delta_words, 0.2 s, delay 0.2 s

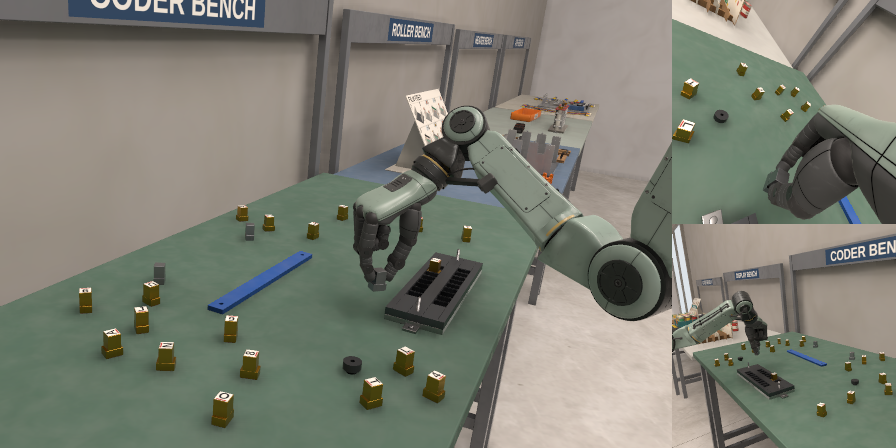R 103 371 927, -7 100 -3, -93 -7 -37, 5, tips 19 38 148, 21 71 150, 8 53 78, -14 50 69. Base. Camera 1323, 3 31 95, 100 -9 0

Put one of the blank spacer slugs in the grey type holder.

R right 77 down 1 away 50 cw 27 tipright 1 close 5t501504499i500496499m500500501r500500502 B500500500
